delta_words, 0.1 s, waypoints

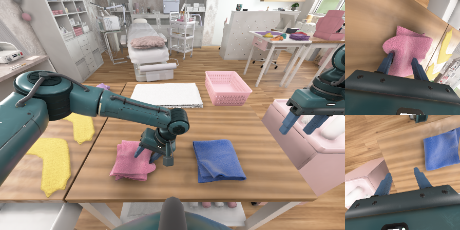R 359 288 277, 0 100 0, -100 0 1, 60. L -102 441 288, -56 83 -1, -83 -56 1, 51. Base. Head 0 40. Camera 1278, 0 64 77, 100 0 0

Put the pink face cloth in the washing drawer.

R right 0 tipaway 0 L right 0 tipaway 0 open 1 B500500500 E498500
